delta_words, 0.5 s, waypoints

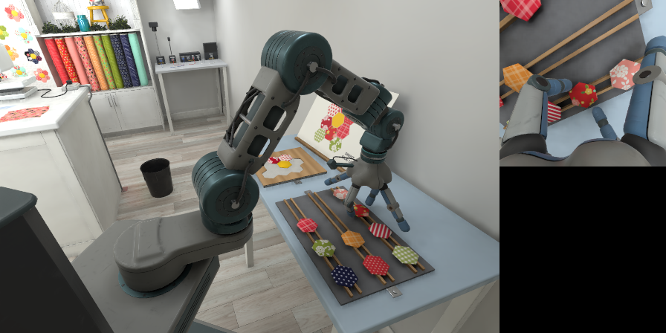R 300 498 569, 0 100 0, 83 0 56, 59, tips 0 -39 158, 124 0 138, 0 39 157, -124 0 138. Base. Camera 526, -2 52 85, 100 4 0

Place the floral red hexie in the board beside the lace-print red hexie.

R left 1 down 8 away 1 tipaway 0 close 6t500506500i500500500m500496501r500500500 B500500500
